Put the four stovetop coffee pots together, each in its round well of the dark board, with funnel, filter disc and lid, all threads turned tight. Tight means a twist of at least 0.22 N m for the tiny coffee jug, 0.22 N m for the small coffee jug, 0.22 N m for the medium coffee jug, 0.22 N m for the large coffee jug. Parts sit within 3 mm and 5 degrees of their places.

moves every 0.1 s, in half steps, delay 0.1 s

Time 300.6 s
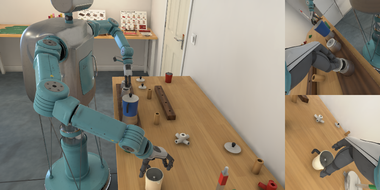C529 R522662391501600499590500543093t515493624i521600626m504601625e436590393 L485664572500600500480500598002t515466624i522449626m504448626e450585652

L496504499501502502500
hold
hold
hold
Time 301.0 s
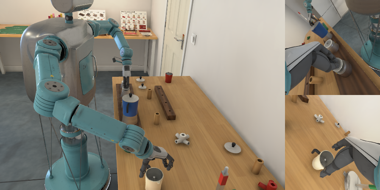C529 R522663391500600499590500543093t515493624i521600626m504601625e436590393 L483665571499600500482500598002t515466624i522449626m504448626e450585652

L501504502
L501508504
L501510502
L500508500
L500508500
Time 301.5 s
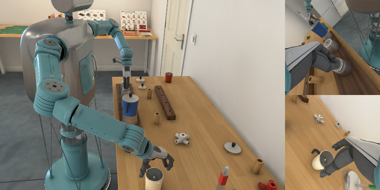C529 R522663391500600499590500543093t515493624i521600626m504601625e436590393 L483666572499600500482500598002t515466624i522449626m504448626e451586652

L500508500
Lt502490497
hold
hold
R500526500501500502500t500504500i500499499m500495500 Lt501495499i499503499m500503499
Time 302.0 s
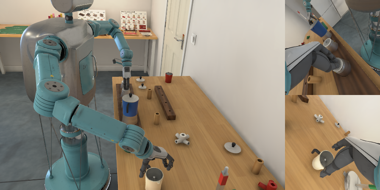C529 R522662391500600499590500543093t515493624i521600626m504601625e436590393 L483667572499600500482500598002t516466624i522449625m504448625e451586651

R501548502 L500500500t499500500i500501500m500499500
R500542500t500504500i500500499m500495500 L500498500t500501500i500499500
R500522500t500503500m500495500 L500496500t500501500i500498500m500498500
R500508500t500504500m500495500 Lt500502500i500497500m500498500
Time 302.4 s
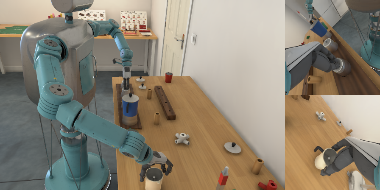C529 R522670391499600500590501543084t515497625i521596627m504597625e438594394 L483667572499600500482500598005t516467625i522449626m504446626e451586651

Ri500505498m500495500 L500494500t500502499i501492501m500497499
R500502500t500503500i500508498m500495500 L503480501t500508499i501483499m500489500
Rt500503500m500495500 L509466508500494500500t500512500i500479500m500486500
Rt500503500m500495500 L532466530500478500500t500516500i499480499m500482500
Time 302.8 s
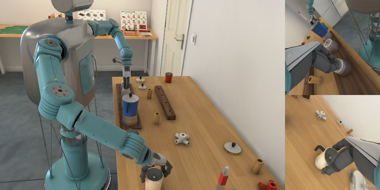C529 R522671391500600500590500543078t515501625i521597627m504590625e439594395 L484665572499600500482500598013t515471624i522444627m504442625e450585652

Rt500503500m500495500 L561472554500464500500t500517500i499481499m500483500
Rt500503500m500495500 L578482568500454500500t500518500i500482500m500482500
Rt500503500m500501500 L581492571500452500500t500518500i500482500m500482500
Rt500503500m500502500 L582498573502450499500t500515500i500485500m500484500
